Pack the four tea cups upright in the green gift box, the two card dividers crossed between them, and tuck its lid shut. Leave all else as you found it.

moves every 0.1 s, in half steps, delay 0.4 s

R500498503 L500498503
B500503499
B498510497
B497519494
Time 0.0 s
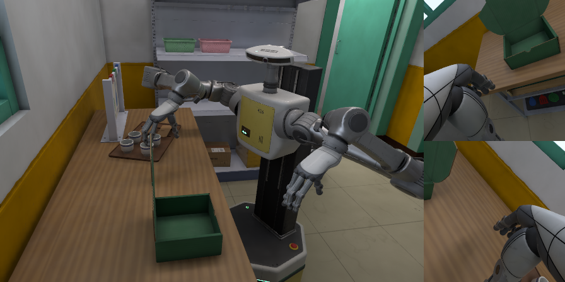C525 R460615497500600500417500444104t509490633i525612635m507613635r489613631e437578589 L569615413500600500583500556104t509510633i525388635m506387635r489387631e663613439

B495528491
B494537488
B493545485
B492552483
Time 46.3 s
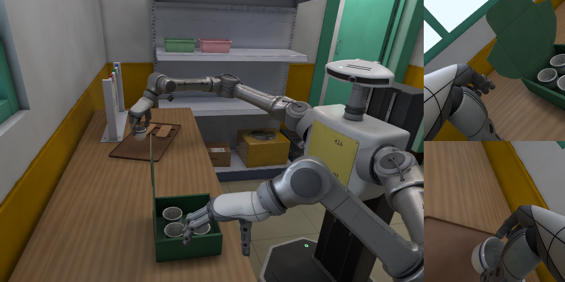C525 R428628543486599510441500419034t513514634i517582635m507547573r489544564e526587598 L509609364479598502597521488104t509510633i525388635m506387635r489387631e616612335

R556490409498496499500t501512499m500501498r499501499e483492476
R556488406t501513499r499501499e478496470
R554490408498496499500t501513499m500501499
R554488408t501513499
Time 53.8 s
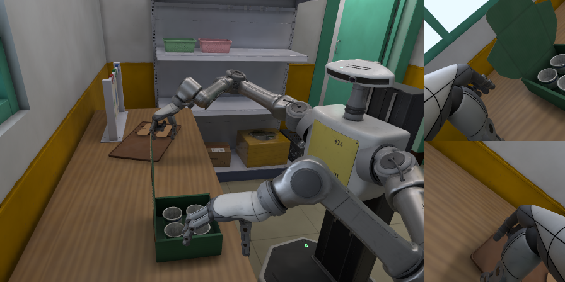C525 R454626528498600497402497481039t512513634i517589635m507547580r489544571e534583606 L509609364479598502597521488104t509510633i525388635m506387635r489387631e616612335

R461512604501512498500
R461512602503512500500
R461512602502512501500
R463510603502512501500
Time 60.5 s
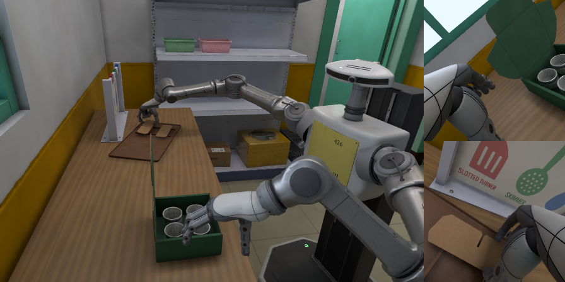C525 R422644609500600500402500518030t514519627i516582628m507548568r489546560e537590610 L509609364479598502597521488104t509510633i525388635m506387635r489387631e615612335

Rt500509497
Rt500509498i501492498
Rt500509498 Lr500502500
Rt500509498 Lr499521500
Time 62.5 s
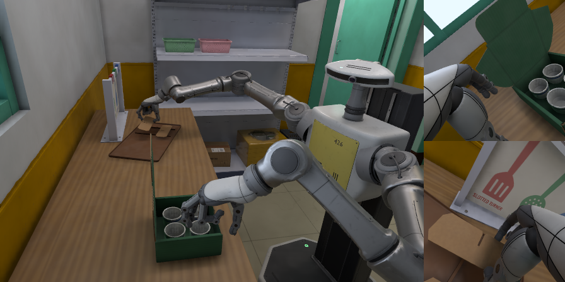C525 R425636596486599500401486507031t514518625i517582626m507548568r489546560e543586614 L506608378487599505599514494079t511496634i525400636m506401635r490457572e606610338

R535492398497482520500t500510498 L473490596505494491500t501491500i500511500m500511500
R536494399498484522500t500510498 L473490593505494491500t501491500i500511500m500511500
R538494400497486523500t500510498 L470492593505494491500t501491500i500511500m500511500
R539494401496486522500t500510498 L470494593503494492500t501491500i500511500m500505500
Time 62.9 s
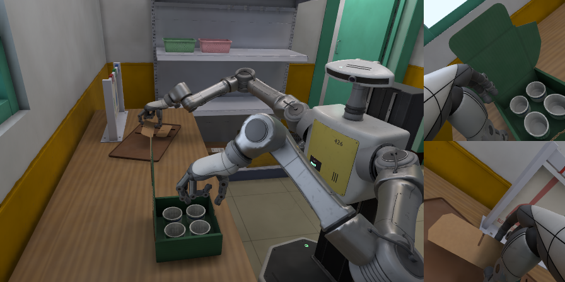C525 R431634573471596497405471492031t514518625i517582626m507548568r489546560e549583617 L500607400494599508600506501057t513484634i525407636m506414635r490457572e589606347

R541494402497488520500t500510498 L468494592502494491500t500497500i500511500m500504500
R541494402496490522500t500510498e476538491 L467496591502496491500t500497500i500505500
R543496404496492522500t500510498e470544487 L464500591502496491500t500501500i500501500m500501500
R545494403497492523500t500510498e465550480 L462502590502496491500t500495499i500501499m500503499r500500499
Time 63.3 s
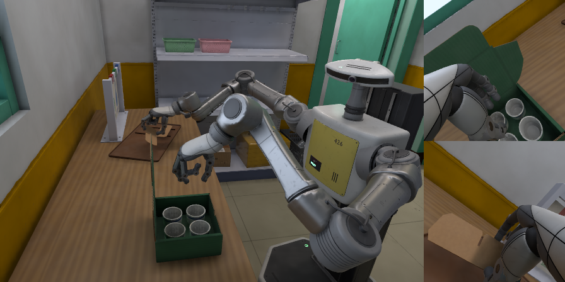C525 R438632551456589492412455482031t514518625i517582626m507548568r489546560e549586618 L493605421501599511600498506033t515473634i525421635m506428635r490457572e573602359

R547494405496494525500t500510498e460558476 L460504590502496491500t500499500i500502500m501500500r499500500
R548494406493496525500t500510498e452568467 L458508589500496490500t500498500i500502500m500501500
R550494407493498525500t500510498e449574455 L455510587500496490500t500495499i500503500m500502499r500500498
R552496408493500525500t500510498i501492498 L452516584500496490500t500500501i500501500m500499500r501500500
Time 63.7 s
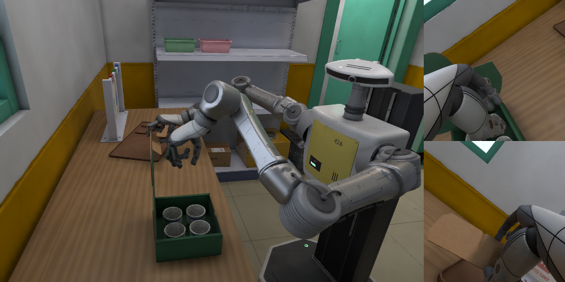C525 R446631530442581487422441478031t514518625i517582626m507548568r489546560e545594616 L485605441509599512599490509026t515470634i525428636m506430635r490457572e559597376

R553496407492502527500t500510498 L450520580499498492500t500501500
R553498410492502527500t500510498e451592426 L452526574499498492500r500500501e484466602
R550496417492502527500t500510498e458582424 L454530565501496493500e488468600
R540496440493502525500t500510498e473562441 L468526544502496494500
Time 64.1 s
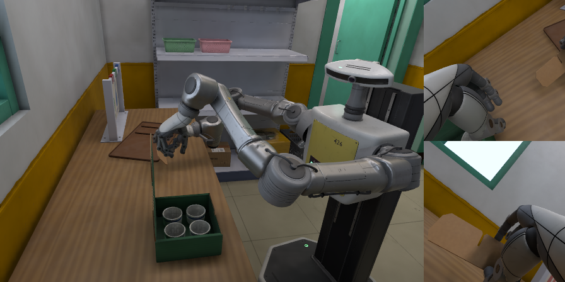C525 R456630509428568482436426479031t514518625i517582626m507548568r489546560e536607610 L476607461518598512597481512019t516466634i525431635m506432635r489457570e550592397

R526498464497500520500t500510498 L484522523501498496500
R512500481499498512500t500510498 L495512509
Rt500510498 L502502501
Rt500510498
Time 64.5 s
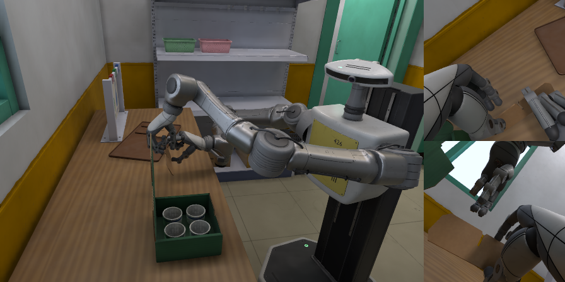C525 R466628491416551480451414485031t514518625i517582626m507548568r489546560e525626594 L465614477526596512595473514022t515469634i525431635m507430635r489457571e546585420

R503498500t500510498
Rt500510498
Rt500510498
Rt500510498
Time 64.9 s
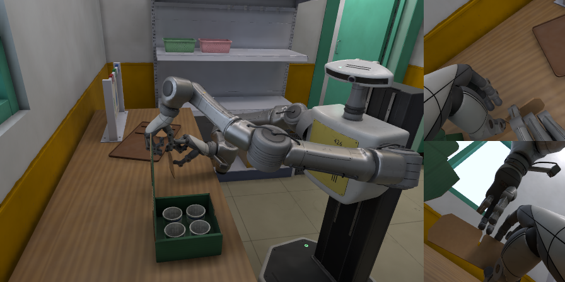C525 R468628488413544479458410486031t514518625i517582626m507548568r489546560e523632590 L464616479527595512595471515022t515469634i525431635m507430635r489457571e545585426

R502498501t500510498
Rt500510498
Rt500510498
Rt500510498
Rt500510498
Rt500510498i500493499 L506502499501498498500t500497500i500503500m500503500
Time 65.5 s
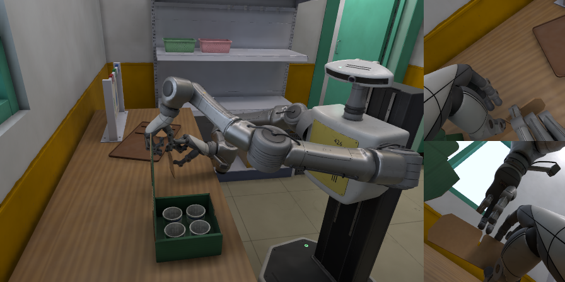C525 R468628488413544479458410486031t514518625i517582626m507548568r489546560e524631590 L464616479527595512595471515022t515469634i525431635m507430635r489457571e545586426

Rt500510498 L508510499504498495500t501496500i500505500m500505500
Rt500510498 L510518500504498495500t501496500
Rt500510498 L512524501501498496500t501496500i500505500m500505500
Rt500510498i501492498 L513524503t501497500i500505500m500505500
Rt500510498 L512520504t500497500i500505500m500505500
Rt500510498 L507512501t500497500i500505500m500505500
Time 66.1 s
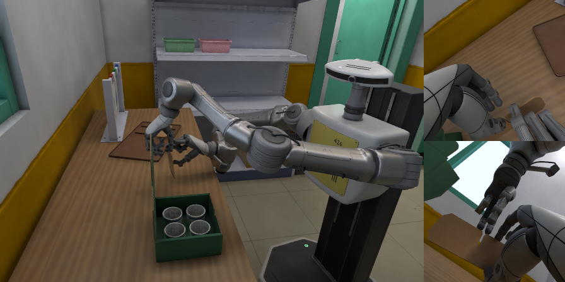C525 R468628488413544479458410486031t514518625i517582626m507548568r489546560e524631590 L465617479528595514594470515018t516467634i526433635m507432635r489457571e545586426

Rt500510498 Lt501497500i500505500m500505500
Rt500510498 Lt501497500i500505500m500505500
Rt500510498 Lt501496501
Rt500510498 Lt500498499i499502499m500501499
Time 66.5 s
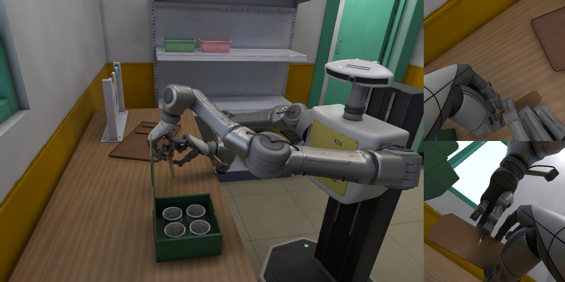C525 R468628488413544479458410486031t514518625i517582626m507548568r489546560e524631590 L466623480530594514593468516008t516462634i526439636m507439635r489457571e545590424

Rt500511498 Lt501493497i499504498m500502498r500500498
Rt500511498 Lt501488495i498506497m499505497r500500497
Rt500510498 Lt501487495i498507497m499506497r500500497
Rt500510498 Lt501487496r500500497
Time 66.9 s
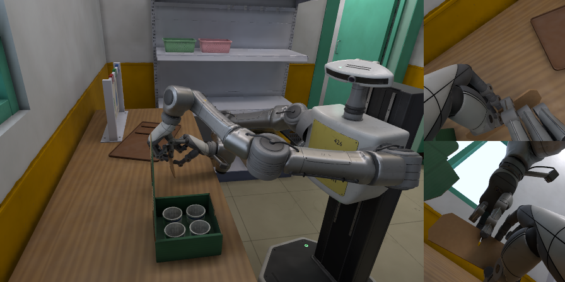C525 R468628488413544479458410486031t514518625i517582626m507548568r489546560e524631590 L466623480530594514593468516001t517460635i526443636m507444636r489457571e545591424

Rt500510498 Lt501487496r500500497
Rt500510498 Lt501488496r500500497
Rt500510498 Lt501488496r500500497
Rt500510498 L504498498t500488496r500499497
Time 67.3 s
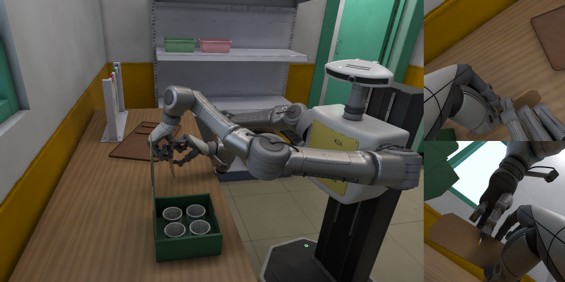C525 R468628488413544479458410486030t514519625i517583626m507548568r489546560e524631590 L466623480530594514593468516000t517459634i525444635m506444635r489457568e545591424

Rt500510498 Lt500488496r500499497
Rt500510498 L504496498t500488496r500499497
Rt500510498 Lt500488496r500499498
Rt500510498 Lt500488496
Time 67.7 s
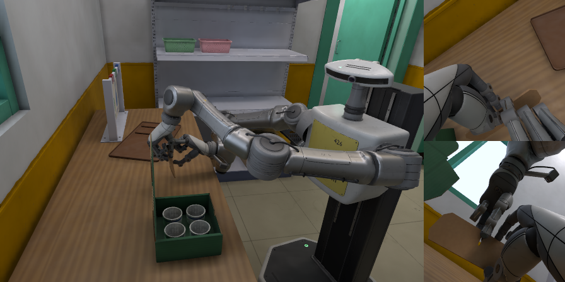C525 R468628488413544479458410486030t514519625i517583626m507548568r489546560e524631590 L467623480530594514593468516000t517459634i525444635m506444635r489456565e545591424

Rt500510498 Lt500488496r500498499
Rt500508498i501494499 Lt500488496
R501498498t500503500i500498500 Lt500488496
Rt500500501i500500501 Lt500488496
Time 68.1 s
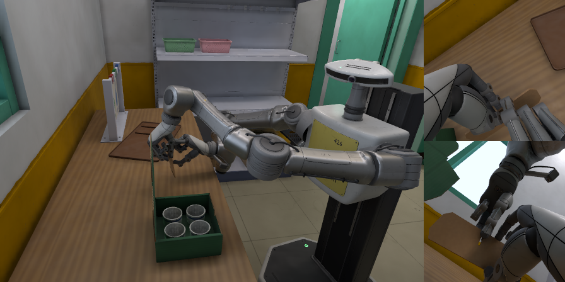C525 R468628488413544479458410486030t514519625i517583626m507548568r489546560e524631590 L467623480530594514593468516000t517459634i525444635m506444635r489455561e545591424

Rt500499501i500500501 L504498498t500488496
R506498499t500498501i500501501 Lt499488496
R516492502t500499501i500501502 Lt499488496
R525484507t499495504i500503504 L505496497t499488496
R528478517501502493500t499497503m500500501r500499501 L510492487498500503500t499488496
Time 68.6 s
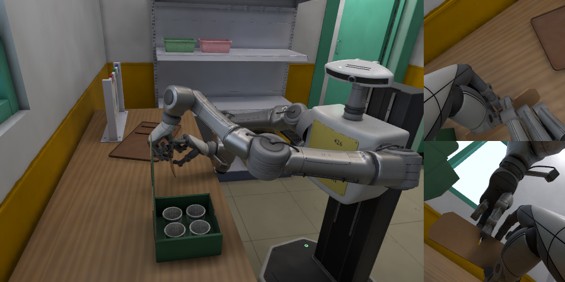C525 R468628488413544479458410486031t514518625i517584627m507548568r489546560e524631590 L467623480530594514593468516000t517458634i525444635m506444635r489453560e545591424

R519474530501502486500t499496502i499503502m500499506r500498505 L517486475494500508500t499488496
R500472556501502476500m500498508r500497507e522434553 L531478453490500513500t499488496
R481472582502504468500m500498508r500498507e541406578 L542472434486500514500t499488496
R473476593500504467500t500499500i500501499m500500506r500499506e559394587 L546472422486500514500t499488496
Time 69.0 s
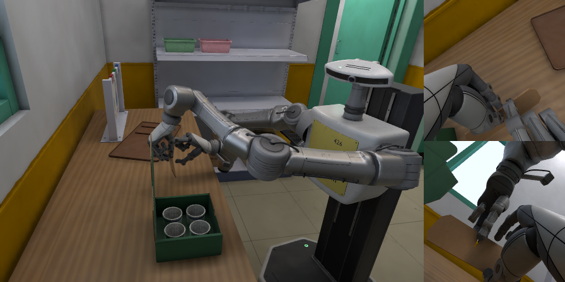C525 R471627490413545479457411486036t513515628i517586630m507548568r489546560e524631591 L467623479530594514593468516000t517458634i525444635m506444635r489453560e545591423

R471484599500504467500m500501504r500500504e572392580 L545476416486500514500t499488496e524496412
R469488601501504470500m500501503e578388569 L543482409487500513500t499488496e532498408
R468492602502504471500i500501500 L538488406490500513500t498488496
R469496601502506471500r500500501 L535492403494500511500t498488496m500504498
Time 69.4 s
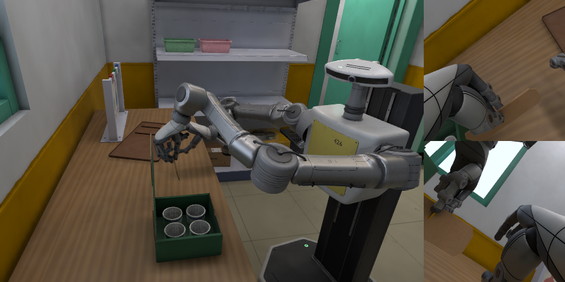C525 R470622504423562481440421486038t513513629i516588631m507546576r489543568e529618602 L473618468520598506596479519000t517458634i525444635m506444635r489453560e546591410

R471502602502506471500 L532498401495500509500t498488495
R474506601503506474500 L528502403499500507500t498488495
R475508603501506476500 L525504403501500506500t498488496
R477510601503506477500 L521506405503502505500t498488496
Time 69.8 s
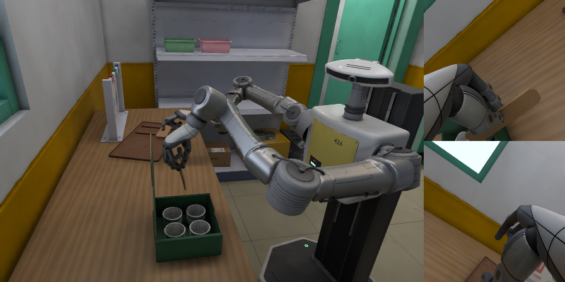C525 R463621526439578484423437488039t513512629i516589630m507547580r489543571e547593618 L481615448509600498598492520000t517458634i525444635m506444635r489453560e553591389

R477514601504508475500e516480502 L518510412505502504500t498488496e553518435
R477516601504508475500e518482499 L514514437503500502500t498488496
R474520614504510472500 L510516465500500503500t498488496
R479522611504510475500 L505510487t498488496
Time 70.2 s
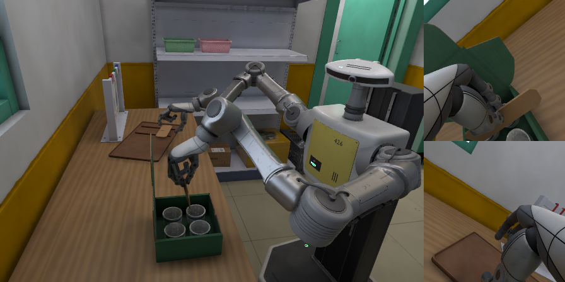C525 R457624549456589486412454491040t513512629i516589630m507547580r489543571e561576622 L486616427502600498598498520000t517458633i525444635m507444635r489453560e563596371

R481518599506510479500 Lt498488496
R479520598508512481500 Lt497488496
R479520598508512481500 Lt497488496
R479520595507512478500 Lt497488496
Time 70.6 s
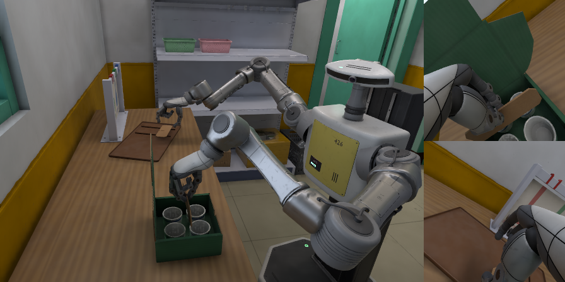C525 R453628571472595490404471495040t513512629i516590630m507547580r489543571e567569622 L488619415500600500598500519000t517458634i525444635m507444635r489453560e572600360

R479522588507512478500 Lt497488496
R485522562508510481500 Lt497488496
R491518534507508485500 Lt497488496
R497510513505506491500 Lt497488496
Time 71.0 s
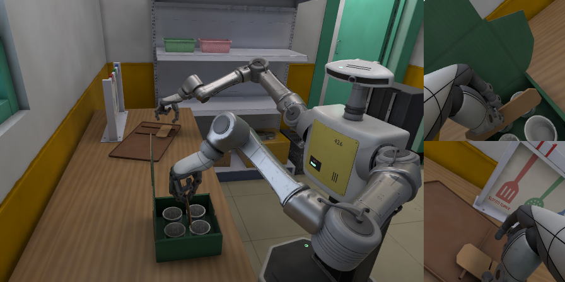C525 R448633594486599496401486502040t513512629i516590630m507547580r489543571e565571622 L488620415500600499598500519000t517458634i525444635m507444635r489453560e573600360

R503502502 Lt497488496
Lt497488496
Lt497488496
Lt497488496
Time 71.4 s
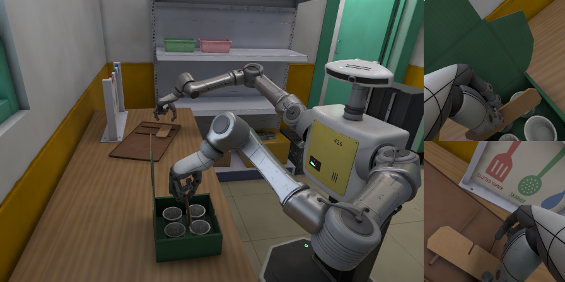C525 R445637606499600499400499509040t513512629i516590630m507547580r489543571e559578621 L488620415500600499598500519000t517458634i525444635m507444635r489453560e573600360

Lt496488496
Lt496488496
L501498498t496488495
Lt496488495
Lt496488495
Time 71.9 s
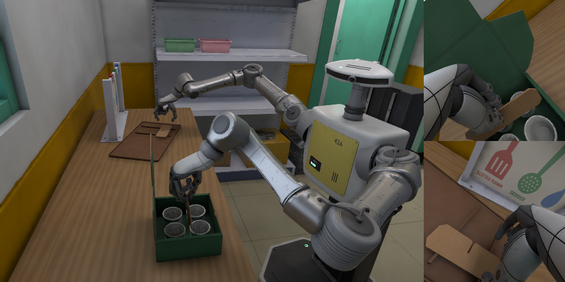C525 R446638606500600500400500509040t513512629i516590630m507547580r489543571e559578621 L488620415500600499598500519000t517458634i525444635m507444635r489453560e573600360

L503500500t496488496
Lt496488496i499506498
L503506500499500504500t496488496
L504516498499502512500t496488496
L504528498497504513500t496488495
L504532498t496488495
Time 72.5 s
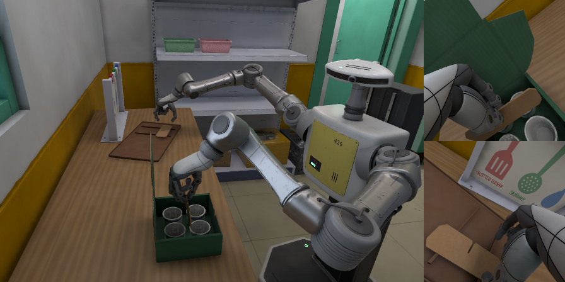C525 R446638606500600500400500509040t513512629i516590630m507547580r489543571e558578621 L488620415500600499598500519000t517458633i525444635m507444635r489453560e573600360

L503536500t496488495
L501540498t496489496
L503546500t495489496
L503546500t495489496
